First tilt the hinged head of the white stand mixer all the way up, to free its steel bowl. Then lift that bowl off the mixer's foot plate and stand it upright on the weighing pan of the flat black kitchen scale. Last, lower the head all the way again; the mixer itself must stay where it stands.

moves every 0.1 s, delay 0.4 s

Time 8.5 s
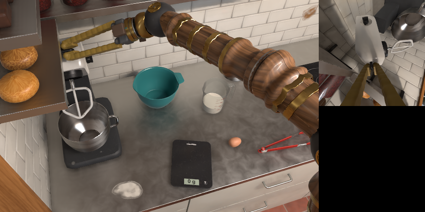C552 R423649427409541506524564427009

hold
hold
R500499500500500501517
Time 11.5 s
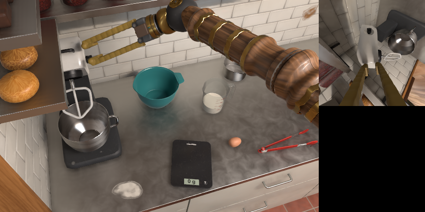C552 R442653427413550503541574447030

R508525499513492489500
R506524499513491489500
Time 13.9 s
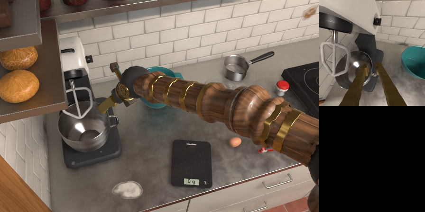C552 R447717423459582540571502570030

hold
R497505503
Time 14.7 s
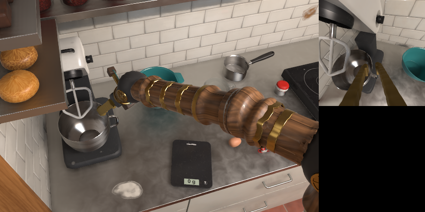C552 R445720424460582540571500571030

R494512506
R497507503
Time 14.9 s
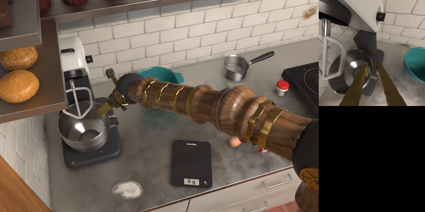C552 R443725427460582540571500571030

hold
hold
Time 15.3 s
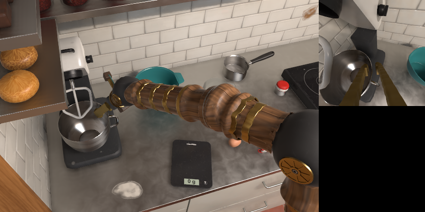C552 R440731430460582540571500571030

hold
R500499500
hold
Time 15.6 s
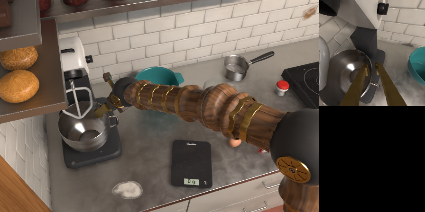C552 R439732430459582541571500571030

hold
hold
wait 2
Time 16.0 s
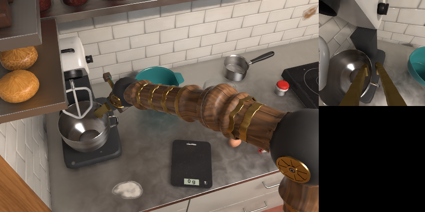C552 R439732430459582541571500571027

hold
hold
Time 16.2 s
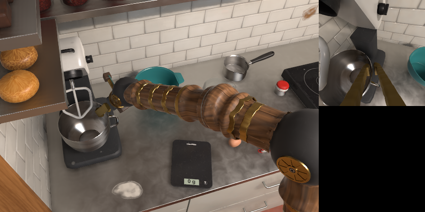C552 R439732430459582541571500571007

hold
hold
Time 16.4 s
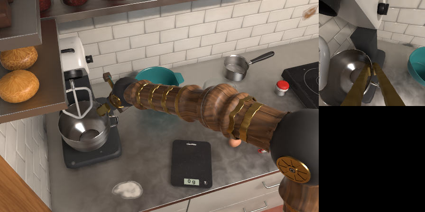C552 R439732430460582541571500571003

hold
hold
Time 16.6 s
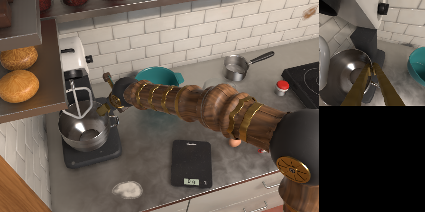C552 R439732430460582541571499571003

hold
hold
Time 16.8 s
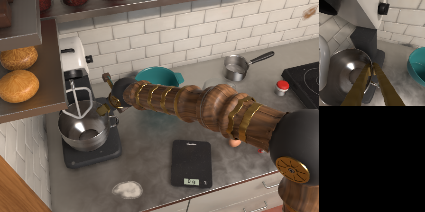C552 R439732430460582541571499571002

R500496499
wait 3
R501490499499500501500
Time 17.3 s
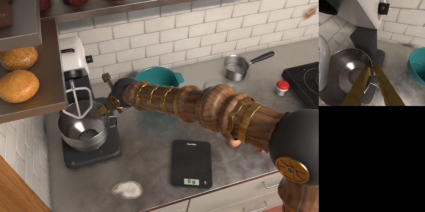C552 R439732430460582541571498571002

R504481499500500500500
R515478497500498500500
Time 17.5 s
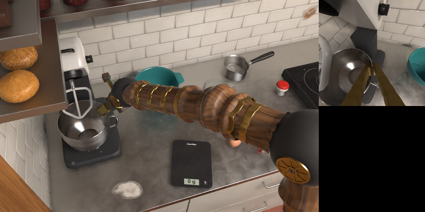C552 R439732430460582541571498571002

R529479495500496500500
R542486493499494501500
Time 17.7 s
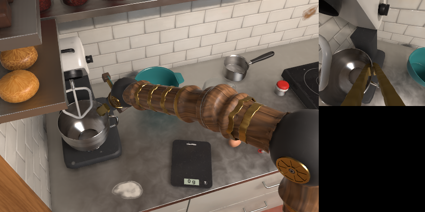C552 R439732430460582541571498571002

R549496492499493501500
R553500492499492501500
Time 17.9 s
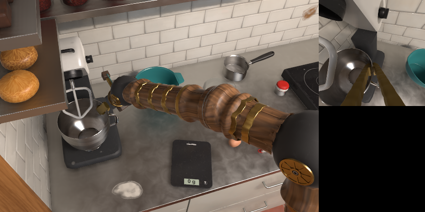C552 R441727430461582542570497571002

R554500492499492500500
R553500492499493500500
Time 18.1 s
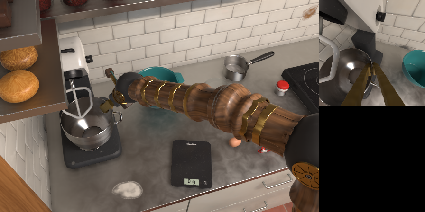C552 R448723429460582541567496574002

R553501493499493500500
R553500492498493499500
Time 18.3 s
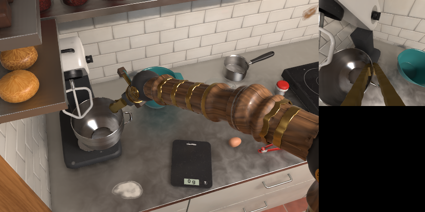C552 R457723428457582539564496577002

R553501492498493499500
R553500492499493500500
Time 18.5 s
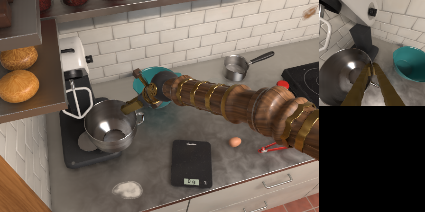C552 R468723426454581536558496581002

R553501492499493500500
R553501492498493499500
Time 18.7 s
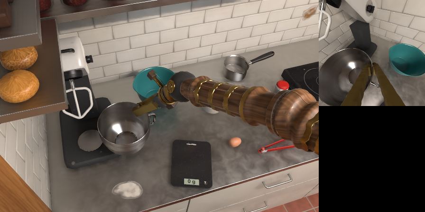C552 R480724424452581534553496584002

R553501492498493499500
R553501492499493499500
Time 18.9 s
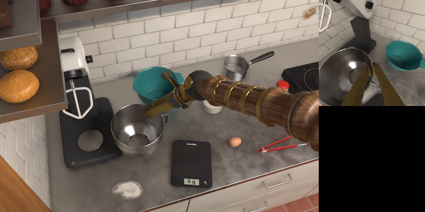C552 R492724423451581531548496588002

R552502492499493499500
R547505493498494499500
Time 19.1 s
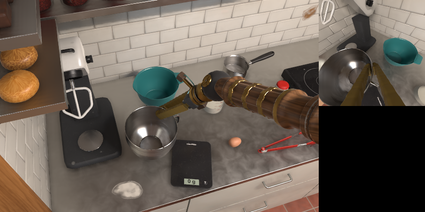C552 R506724421448581527541496591002

R539507494498495499500
R525510496
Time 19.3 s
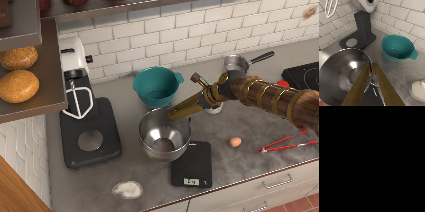C552 R515725419447581525537496593002

R511512498498499499500
R504509499
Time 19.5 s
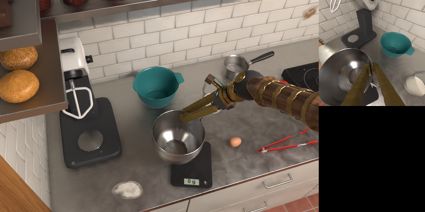C552 R526725418445581522531495595002

R501502500
hold
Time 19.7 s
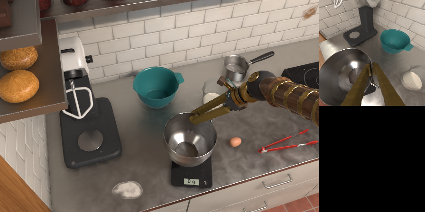C552 R535727417445581520527495596002

hold
hold
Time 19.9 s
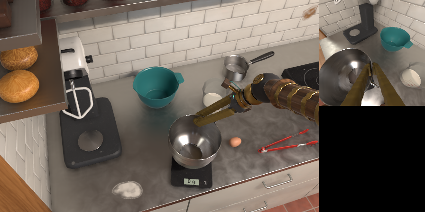C552 R538730416445581519526495596002

hold
R501500500
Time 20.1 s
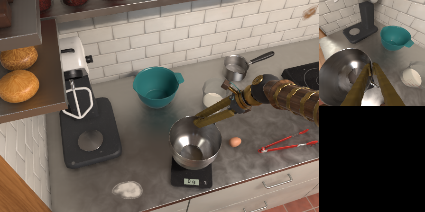C552 R538731416445582519526495596002

R500500500497500500500
hold
R500499500
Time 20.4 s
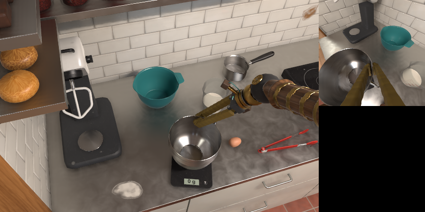C552 R538731416445582519526495596002

hold
hold
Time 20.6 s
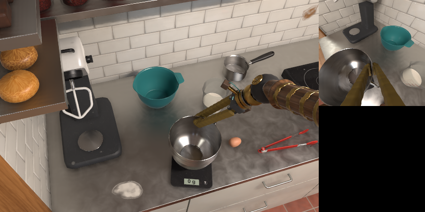C552 R538731416445582519526495596002

R502505499499500501500
R504510498501500501500
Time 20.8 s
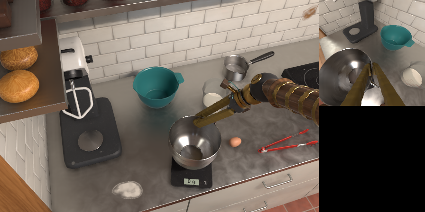C552 R538731417446582518526496597002

R503510498
R501507498
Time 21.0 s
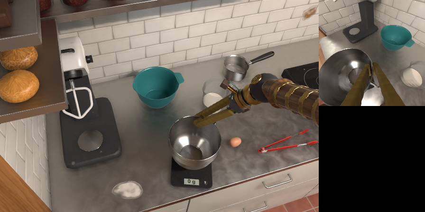C552 R538731416446582518526496596002

R500506499
R501504499498500500500
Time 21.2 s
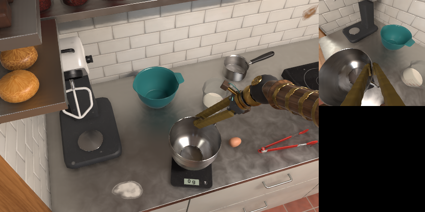C552 R538734416445581520526494596002

R501502499
R500500500
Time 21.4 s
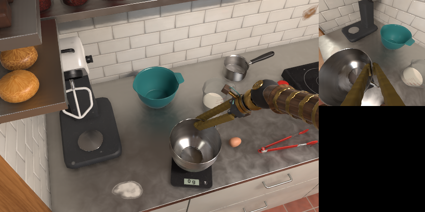C552 R539736416445581520526493596002

hold
hold
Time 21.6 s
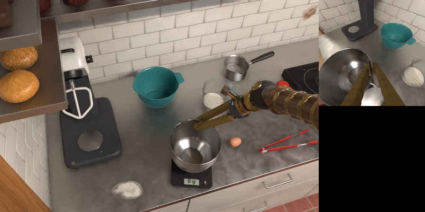C552 R539737416446581520526494596002

R500500500501500500524
hold
